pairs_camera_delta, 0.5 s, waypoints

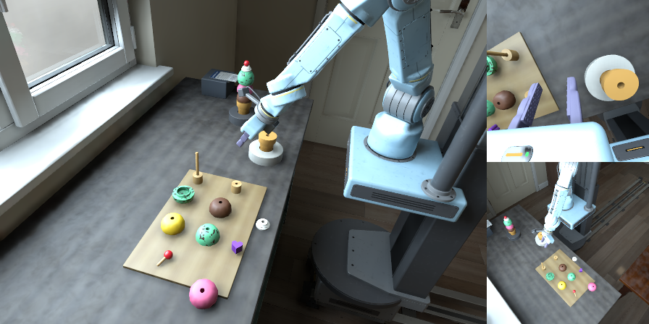R 17 -79 967, -47 53 71, 49 -51 71, 42. Camera 1398, 6 -80 -60

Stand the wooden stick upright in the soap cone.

position x=-86 y=+30 z=-39 rotation rx=+1.1 ry=-28.2 rz=-21.3 grip=-13
